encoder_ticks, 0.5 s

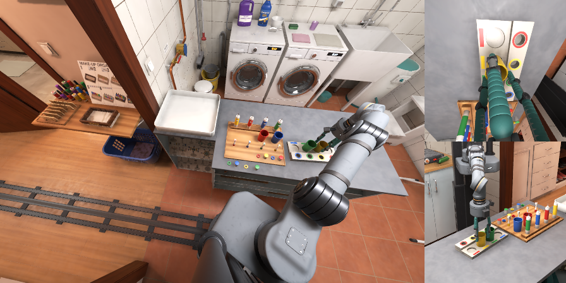R joints 4 8 77 35 -23 80 -19, 723 -112 75, 0 0 -100, -26 -97 0, 61. Torso joints 822. Base. Camera -5 207 839, 41 29 -87, 57 -82 0
2089,2137,2928,2448,1791,2956,1829,61,822,0,0,2048

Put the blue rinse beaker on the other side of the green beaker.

2085,2139,2878,2478,1781,2981,1821,61,822,0,0,2048
